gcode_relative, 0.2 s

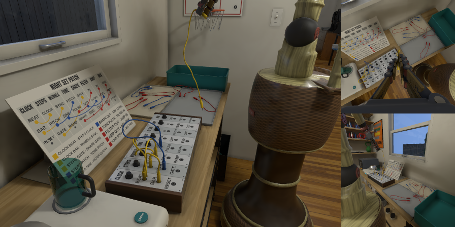R 524 229 1315, 34 -37 -87, -74 -67 0, 8. Base. Camera 687 1012 1318, -7 -90 -42, -100 8 0

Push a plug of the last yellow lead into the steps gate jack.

G91 G1 X0.0 Y0.0 Z0.0 A0.0 B0.0 C0.0 S0.0
